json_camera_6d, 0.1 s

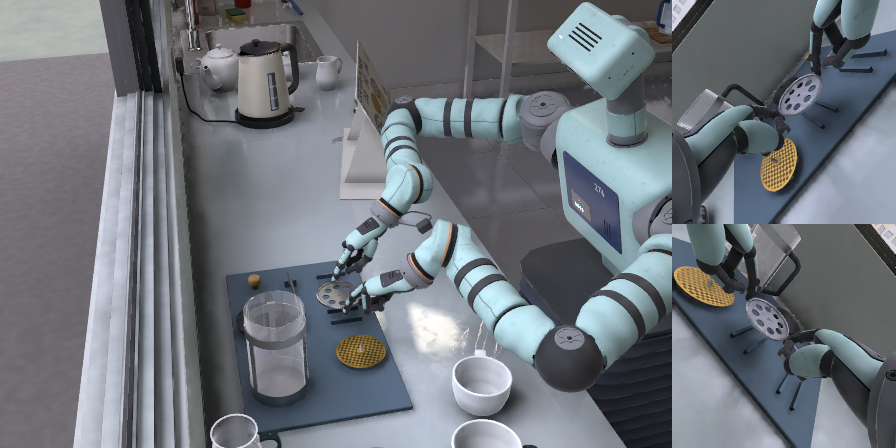R 41 97 1438, -8 89 44, -92 11 -39, 0, tips 28 66 79, 24 93 102, 4 34 54. L 70 167 1324, -11 83 54, 99 8 8, 0, tips 28 -66 79, 24 -92 102, 5 -34 54. Base. Camera 889, -2 -85 -52
{"right": {"position": [0.041, 0.097, 1.438], "rotation": [0.393, 0.434, -0.811, -0.916, 0.106, -0.387], "gripper": 0.000, "thumb": [0.028, 0.066, 0.079], "index": [0.024, 0.093, 0.102], "middle": [0.004, 0.034, 0.054]}, "left": {"position": [0.070, 0.167, 1.324], "rotation": [-0.024, -0.550, 0.835, 0.993, 0.081, 0.082], "gripper": 0.000, "thumb": [0.028, -0.066, 0.079], "index": [0.024, -0.092, 0.102], "middle": [0.005, -0.034, 0.054]}, "base": [0.000, 0.000, 0.000]}

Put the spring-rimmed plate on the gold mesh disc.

{"right": {"position": [0.046, 0.114, 1.411], "rotation": [0.406, 0.431, -0.806, -0.910, 0.111, -0.399], "gripper": 0.000, "thumb": [0.028, 0.066, 0.079], "index": [0.031, 0.095, 0.100], "middle": [0.004, 0.034, 0.054]}, "left": {"position": [0.074, 0.180, 1.301], "rotation": [-0.012, -0.550, 0.835, 0.994, 0.084, 0.070], "gripper": 0.000, "thumb": [0.028, -0.067, 0.078], "index": [0.031, -0.094, 0.101], "middle": [0.005, -0.033, 0.054]}, "base": [0.000, 0.000, 0.000]}
